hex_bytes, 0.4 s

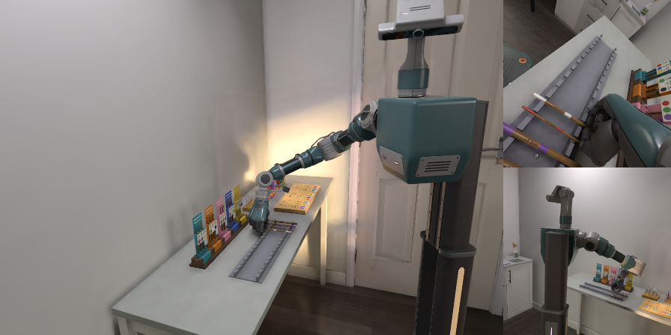R 22 614 1216, 8 97 22, -39 23 -89, 0, tips 17 35 106, 19 53 108, 7 43 74, -10 41 66, -21 39 60. Base. Camera 625, -1 26 97, 100 5 0

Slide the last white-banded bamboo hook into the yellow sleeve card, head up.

800800800800800800FFF80080E7FD7FF7EA8058017FF7E38018007EE7FC7FF7E3800800800
